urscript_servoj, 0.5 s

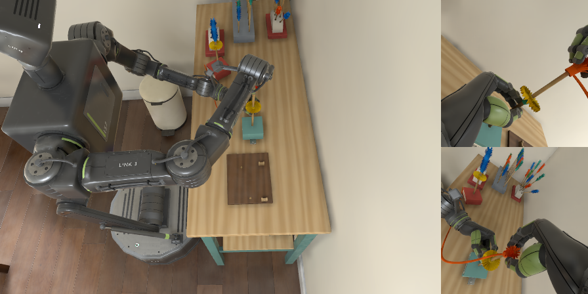R joints 92 3 -86 65 99 -58 -15, 532 136 271, 1 1 -100, 27 96 1, 14, tips 15 31 124, 24 61 125, 7 60 124, -10 43 56, -22 42 51. L joints 5 33 -26 93 -13 7 134, 528 144 127, 41 -91 -3, -91 -41 0, 4, tips 15 -37 124, 24 -56 126, 7 -56 125, -10 -43 56, -22 -42 51. Torso joints 458. Base. Camera 471 -515 1056, -6 48 -87, 100 -2 -8
servoj([1.5986, 0.0581, -1.5078, 1.1262, 1.7263, -1.0045, -0.2702]) # right
rq_move(217) # right
set_thumb([0.015, 0.031, 0.124]) # right
set_index([0.024, 0.061, 0.125]) # right
set_middle([0.007, 0.060, 0.124]) # right
set_ring([-0.010, 0.043, 0.056]) # right
set_little([-0.022, 0.042, 0.051]) # right
servoj([0.0858, 0.5693, -0.4498, 1.6308, -0.2324, 0.1212, 2.3319]) # left
rq_move(245) # left
set_thumb([0.015, -0.037, 0.124]) # left
set_index([0.024, -0.056, 0.126]) # left
set_middle([0.007, -0.056, 0.125]) # left
set_ring([-0.010, -0.043, 0.056]) # left
set_little([-0.022, -0.042, 0.051]) # left
set_torso([0.458])
set_base([0.000, 0.000, 0.0000])

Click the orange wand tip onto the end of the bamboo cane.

servoj([1.6047, 0.0582, -1.5024, 1.1299, 1.7266, -1.0139, -0.2658]) # right
rq_move(254) # right
set_thumb([0.019, 0.061, 0.112]) # right
set_index([0.021, 0.045, 0.119]) # right
set_middle([0.006, 0.047, 0.119]) # right
set_ring([-0.011, 0.043, 0.056]) # right
set_little([-0.022, 0.041, 0.051]) # right
servoj([0.0838, 0.5695, -0.4492, 1.6365, -0.2328, 0.1179, 2.3315]) # left
rq_move(253) # left
set_thumb([0.017, -0.045, 0.122]) # left
set_index([0.023, -0.052, 0.124]) # left
set_middle([0.006, -0.050, 0.122]) # left
set_ring([-0.010, -0.042, 0.056]) # left
set_base([0.000, 0.000, 0.0001])
